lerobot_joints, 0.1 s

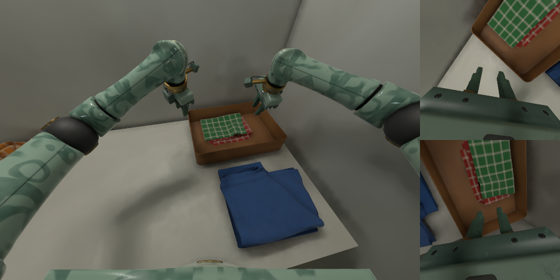R joints 92 35 -80 79 103 -92 -31, 635 -195 201, 32 11 -94, 92 20 33, 30. L joints 80 17 -58 84 100 -132 50, 597 107 226, 31 5 -95, -73 -63 -27, 34. Torso joints 320. Base. Head 0 49. Camera 152 0 553, 66 0 -75, 0 -100 0
{"right_j1.pos": 91.7, "right_j2.pos": 34.5, "right_j3.pos": -80.5, "right_j4.pos": 79.2, "right_j5.pos": 103.0, "right_j6.pos": -92.4, "right_j7.pos": -30.7, "right_grip.pos": 27, "left_j1.pos": 80.0, "left_j2.pos": 17.0, "left_j3.pos": -58.1, "left_j4.pos": 83.8, "left_j5.pos": 99.5, "left_j6.pos": -132.3, "left_j7.pos": 49.9, "left_grip.pos": 31, "t1.pos": 319.6, "forward.pos": 0.0, "left.pos": 0.0, "turn_left.pos": 0.0, "pan.pos": -0.1, "tilt.pos": 48.7}

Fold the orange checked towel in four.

{"right_j1.pos": 91.8, "right_j2.pos": 34.5, "right_j3.pos": -80.5, "right_j4.pos": 79.1, "right_j5.pos": 103.0, "right_j6.pos": -92.4, "right_j7.pos": -30.7, "right_grip.pos": 27, "left_j1.pos": 79.9, "left_j2.pos": 21.2, "left_j3.pos": -57.0, "left_j4.pos": 84.3, "left_j5.pos": 100.9, "left_j6.pos": -132.0, "left_j7.pos": 55.6, "left_grip.pos": 31, "t1.pos": 319.6, "forward.pos": 0.0, "left.pos": 0.0, "turn_left.pos": 0.0, "pan.pos": -0.1, "tilt.pos": 48.7}
